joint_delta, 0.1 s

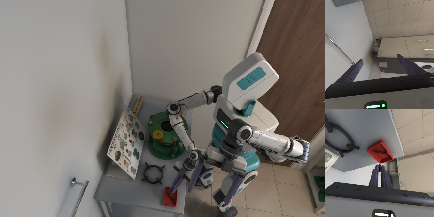R joints 85 6 -108 98 41 -68 91, 515 77 104, 60 18 -78, -29 96 0, 9. L joints 156 26 -132 60 -66 94 -108, 551 342 618, 48 28 -83, -76 60 -24, 128. Torso joints 389. Base. Camera 878 569 1398, -33 -62 -71, -90 44 4

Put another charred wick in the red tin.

R472496487482471512507492 L500500500501500500501500 B500500500
